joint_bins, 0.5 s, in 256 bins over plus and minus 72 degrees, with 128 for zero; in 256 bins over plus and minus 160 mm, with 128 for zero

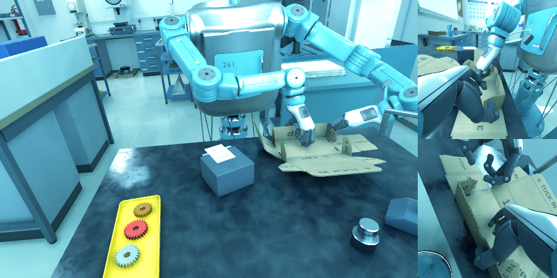R joints 72 -11 -90 81 44 -86 73, 386 147 16, -31 -10 -94, 89 30 -33, 36, tips 15 10 113, 15 80 114, 6 43 75. L joints 59 44 -53 61 116 -103 -51, 418 272 64, -70 -17 -69, -20 98 -4, 18, tips 17 -23 107, 17 -70 108, 7 -43 74. Torso joints 245. Base. Camera 1129 -250 477, -87 9 -48, 15 99 -8

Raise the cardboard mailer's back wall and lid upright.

128 128 128 128 128 128 128 112 128 128 128 128 130 128 128 128 128 118 135 139 125 140 143 143 49 128 128 128 128 128 128 128 128 128 128 128 128 128
